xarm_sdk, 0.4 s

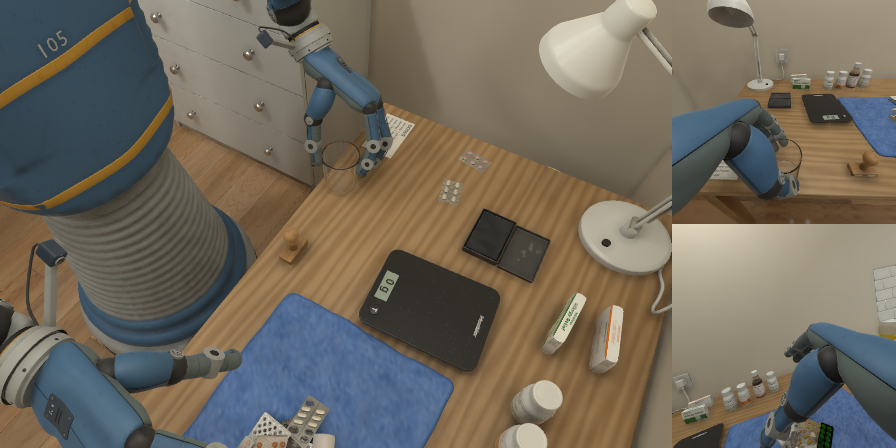R 756 -297 230, 63 53 -57, 77 -51 37, 154, tips 26 -17 196, 37 167 199, 7 168 200, -22 168 194. L 574 220 74, 14 -46 -88, -96 -29 0, 71, tips 27 -25 198, 37 -122 200, 7 -123 200, -22 -119 194. Camera 923 -336 809, -31 47 -83, 85 53 -2
right.set_servo_cartesian([755.9, -296.8, 229.8, 146.8, -47.2, 82.0])
right.set_gripper_position(850)
right.move_thumb(26.3, -17.3, 196.4)
right.move_index(37.1, 167.0, 198.5)
right.move_middle(7.0, 167.8, 199.6)
right.move_ring(-22.1, 168.4, 193.7)
left.set_servo_cartesian([573.7, 220.3, 74.5, 179.8, -28.9, -73.2])
left.set_gripper_position(395)
left.move_thumb(26.9, -25.2, 198.1)
left.move_index(37.3, -122.4, 199.7)
left.move_middle(6.9, -122.6, 199.8)
left.move_ring(-21.7, -118.8, 193.7)

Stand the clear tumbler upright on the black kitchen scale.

right.set_servo_cartesian([755.9, -296.8, 229.8, 146.7, -47.2, 82.1])
left.set_servo_cartesian([574.2, 220.2, 92.9, 179.9, -28.9, -73.2])
left.set_gripper_position(295)
left.move_thumb(27.6, -43.0, 195.9)
left.move_index(37.0, -110.6, 198.6)
left.move_middle(7.0, -115.2, 198.5)
left.move_ring(-21.7, -115.2, 193.7)
